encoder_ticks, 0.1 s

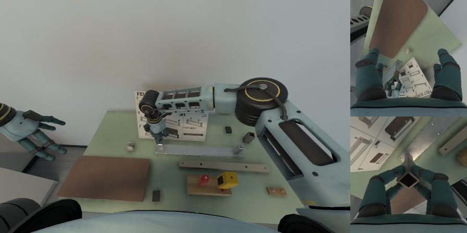R joints 93 -6 -108 78 -83 73 37, 414 104 174, 0 0 -100, -71 -70 0, 9, tips 19 -13 129, 19 12 129, -19 13 129, -19 -14 129. L joints 116 115 -98 127 -82 101 50, 302 430 312, 10 -15 -98, 82 58 0, 112, tips 19 66 131, 19 -66 131, -19 -66 131, -19 66 131. Torso joints 764. Base. Camera 129 7 678, 63 3 -78, 5 -100 0
3109,1985,824,2931,1103,2883,2467,9,19,-13,129,19,12,129,-19,13,129,-19,-14,129,3368,3358,937,3495,1113,3201,2619,112,19,66,131,19,-66,131,-19,-66,131,-19,66,131,764,0,0,2048

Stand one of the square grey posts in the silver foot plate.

3104,1994,825,2930,1106,2880,2456,0,18,2,122,20,-15,113,-18,-15,112,-18,16,110,3368,3357,937,3496,1113,3201,2620,112,19,66,131,19,-66,131,-19,-66,131,-19,66,131,764,0,0,2048
